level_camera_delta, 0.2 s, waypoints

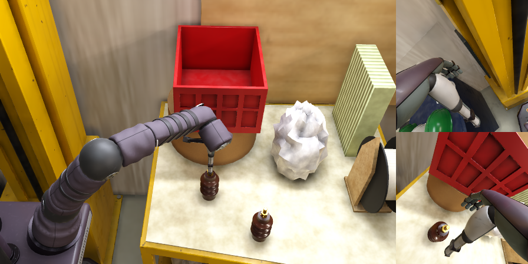R 66 1089 905, -1 100 0, 21 0 98, 111, tips 15 -21 139, 21 105 141, 4 106 141, -13 106 136, -28 108 120. L -876 680 947, 0 100 0, -1 0 -100, 114, tips 15 24 137, 21 -109 141, 4 -109 141, -13 -110 136, -28 -111 118. Camera 2116, 1 73 68, 100 -1 0

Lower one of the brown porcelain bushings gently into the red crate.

R502513501500501499499t500500500r500500500l500500500 L500500500
